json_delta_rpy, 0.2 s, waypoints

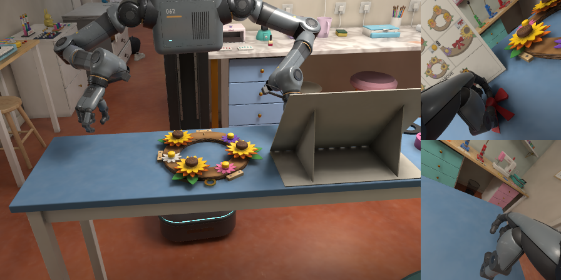R 488 -354 84, 1 0 -100, 82 -57 1, 26, tips 17 17 107, 27 76 109, 6 43 75, -13 40 67. L 556 288 2, 1 -1 -100, -100 8 -1, 6, tips 16 -30 107, 25 -60 109, 6 -44 69, -13 -40 60. Base. Camera 1541 -133 603, -86 13 -49, 16 99 -2

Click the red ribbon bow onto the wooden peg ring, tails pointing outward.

{"right": {"rotation": {"roll": -0.1, "pitch": 0.1, "yaw": 0.4}, "grip": 0.28, "thumb": {"thumb_x": -0.8, "thumb_y": 0.0, "thumb_z": -0.1}, "index": {"index_x": -0.4, "index_y": -0.2, "index_z": -0.1}, "middle": {"middle_x": 0.0, "middle_y": 0.0, "middle_z": 0.1}, "ring": {"ring_x": -0.1, "ring_y": 0.1, "ring_z": -0.5}}, "left": {"position": {"x": 0.0, "y": -0.4, "z": 0.2}, "rotation": {"roll": 0.1, "pitch": 0.1, "yaw": -0.4}, "grip": 0.00, "thumb": {"thumb_x": 1.7, "thumb_y": -8.2, "thumb_z": -2.9}, "index": {"index_x": -1.0, "index_y": 8.9, "index_z": -4.4}, "middle": {"middle_x": 0.0, "middle_y": 0.0, "middle_z": -3.0}, "ring": {"ring_x": 0.0, "ring_y": -1.0, "ring_z": -3.0}}}
